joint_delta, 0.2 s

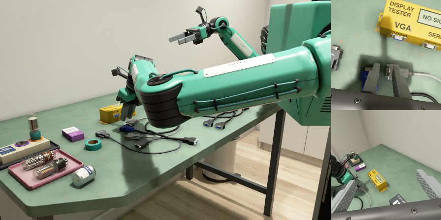R joints -24 51 58 135 -93 59 -5, 444 -460 295, 90 33 -29, 34 -94 -1, 110. L joints 75 -2 -84 77 -123 76 -135, 625 -186 43, 33 -21 -92, -56 -83 -1, 23. Torso joints 570. Camera 434 803 405, 4 -95 -32, -100 -5 0

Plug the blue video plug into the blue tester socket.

L501525498544479527580513
